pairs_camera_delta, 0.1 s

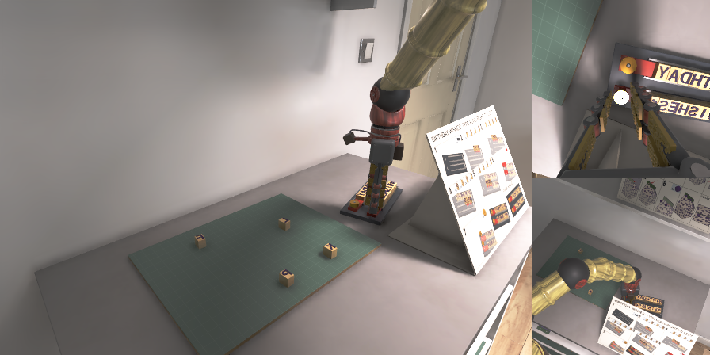R 280 65 828, 1 91 41, 34 -38 86, 31. Base. Camera 445, -1 -91 -40

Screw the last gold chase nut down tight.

position x=+0 y=+0 z=+0 rotation rx=-0.3 ry=-26.5 rz=-11.7 | base forward=+0 left=+0 turn_left=+0.0
